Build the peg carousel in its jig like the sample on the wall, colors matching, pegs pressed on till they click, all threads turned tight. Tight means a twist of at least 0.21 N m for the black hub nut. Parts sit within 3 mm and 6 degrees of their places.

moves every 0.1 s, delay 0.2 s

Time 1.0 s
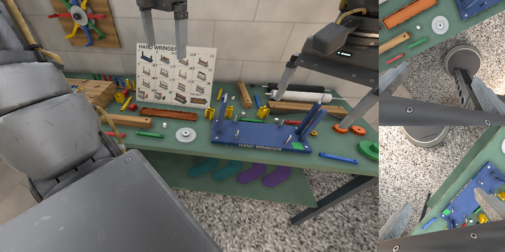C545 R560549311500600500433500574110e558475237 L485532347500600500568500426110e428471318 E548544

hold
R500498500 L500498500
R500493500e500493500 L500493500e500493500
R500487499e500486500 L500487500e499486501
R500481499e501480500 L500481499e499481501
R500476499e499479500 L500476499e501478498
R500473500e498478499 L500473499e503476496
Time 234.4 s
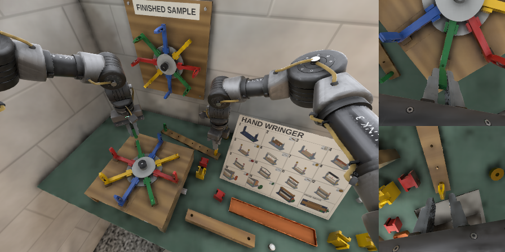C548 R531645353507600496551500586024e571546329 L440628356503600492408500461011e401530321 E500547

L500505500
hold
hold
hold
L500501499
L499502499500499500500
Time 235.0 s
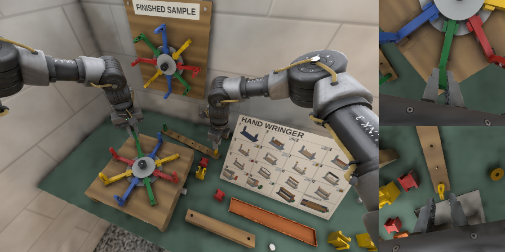C548 R531645353507600496551500586024e571546329 L440631356503600492408500462011e401533321 E500547

L499504499
L499505499500499500500
L500505500
L500505500
L500506500
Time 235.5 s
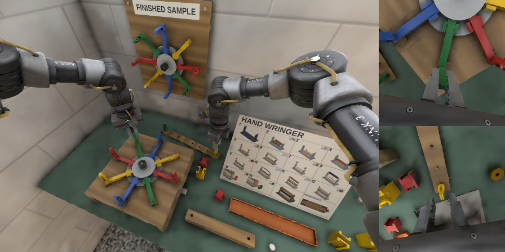C548 R531645353507600496551500586024e571546329 L440633356503600492408500460011e400534321 E500547

L500506500
L500507500
L500508500
L500510500
L500511500
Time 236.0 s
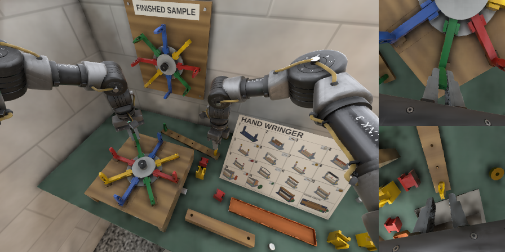C548 R531645354507600496551500586024e571546329 L440635356503600492408500460011e400536322 E500547

R500500501 L499511500
L499513500
hold
hold
R500506502
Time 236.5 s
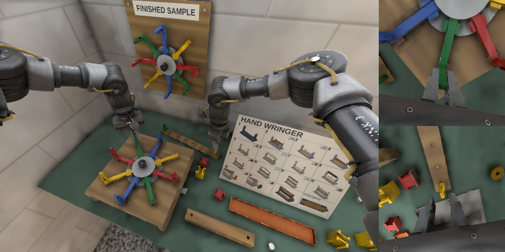C547 R531645354507600496551500586024e571546330 L439635357503600492408500460011e400536323 E500547

R501511501
R501519501
R500525502
R500525502
R500520502
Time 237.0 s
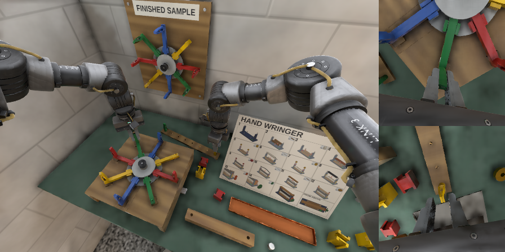C547 R532652353507600496551500586024e570551330 L439635356503600492408500460011e400536323 E500547

R499513502
R499507502
hold
hold
hold
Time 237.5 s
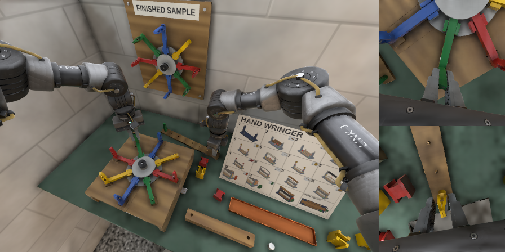C547 R532658353507600496551500586024e569555330 L439635356503600492408500460011e400536323 E500547

hold
hold
R499502504
R498502504
R498502503
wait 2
L500507500
